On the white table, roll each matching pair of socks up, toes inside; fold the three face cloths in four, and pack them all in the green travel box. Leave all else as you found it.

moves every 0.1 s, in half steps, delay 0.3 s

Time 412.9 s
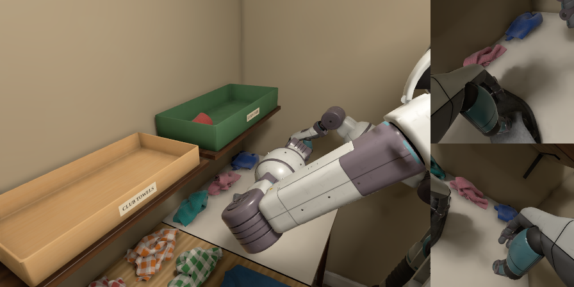C524 R588652537495600504421494561040t521528653i530588655m506588655e698650466 L553672497504600497576495436042t521473653i530411654m505411655e518609378

L496502504509500511500
L498500504505500507500
hold
hold
hold
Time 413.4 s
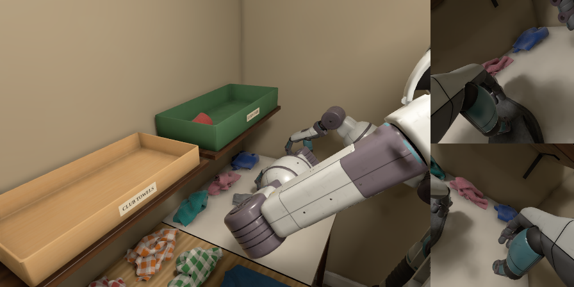C524 R588651537495600504421494561040t521528653i530588655m506588655e698649466 L550672499490599509576514436042t521473653i530411654m505411655e519610377

hold
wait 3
L498490498
L498478498502500502500
L500464498505500507500t500504500i500496500m500496500
L504462498507500509500t500501500i500499500m500499500
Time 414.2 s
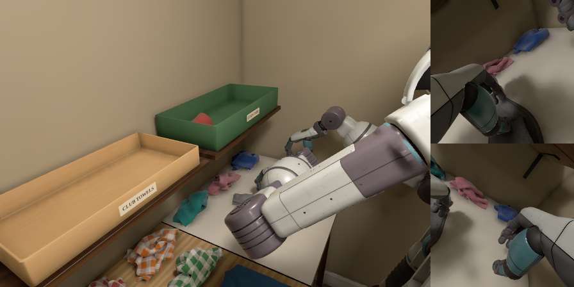C524 R588652537495600504421494561040t521528653i530588655m506588655e698650465 L550672499489599509576514436042t521473653i530411654m505411655e519610376

L511464493509502511500t500504500i500497500m500497500e494496497
L520470484511502513500t501501500i500499500m501500500e495498493
L533478474511504513500t501504500i500496500m500496500e501506488
L542486469511504513500t500501500i500499500m500499500e508512483
L544494467511506513500t500504500i500497500m500496500e510514481
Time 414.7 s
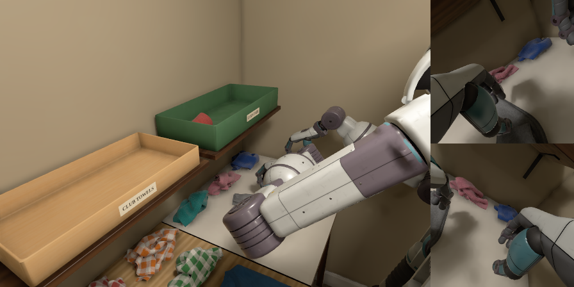C524 R588652537495600504421494561040t521528653i530588655m506588655e698650465 L551663498482597516573524437048t521476653i530408654m506408655e517609375

L540500468511504511500t500501500i500499500m500499500e510516481
L538508468511504511500t500504500i500496500m500496500e510518481
L536512468509504509500t500501500i500499500m500499500e512518481
L529512473507504509500t500504500i500496500m500496500e512514483
L520510480505502507500t500506500i500494500m500494500e510510487
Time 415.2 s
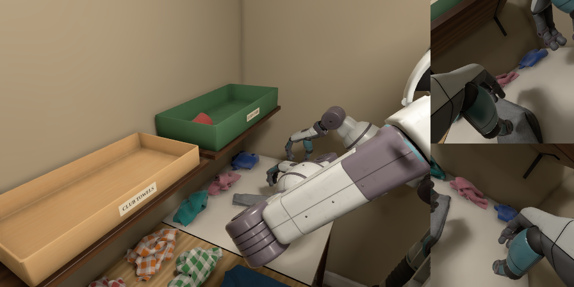C524 R588652537495600504421494561040t521528653i530588655m506588655e698650466 L561662490472592526568538437054t521479653i530405655m506404655e520613371

L511510489t500507500m500494500
L505506495i500496500
hold
hold
hold
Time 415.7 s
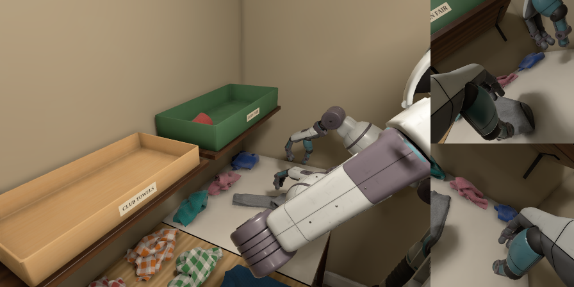C524 R588652537495600504421494561040t521528653i530588655m506588655e698650465 L566664486468590530565544437069t521487653i530398655m506397655e522615368

L498508500500504498500t500501500i500499500m500499500
L498516500498510498500
L496524500496514498500t500502500i500498500m500498500
L496528500496514496500i500498500m500498500
L496534502498512496500e489490489
L496534504i500501500m500501500e495496495
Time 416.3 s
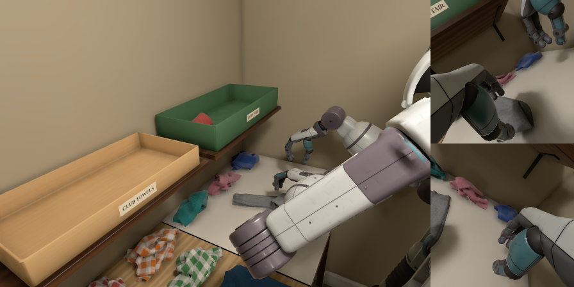C524 R588652537495600504421494561040t521528653i530588655m506588655e698650465 L565666486471591531561542433071t521488653i530396655m506396655e520614366

L493530507t500499500m500501500
L491524509i500502500m500502500
L495516507t501500500i500501500m500501500
L498510504t500496500i500503500m500502500
L498508502t501492500i500505500m500503500
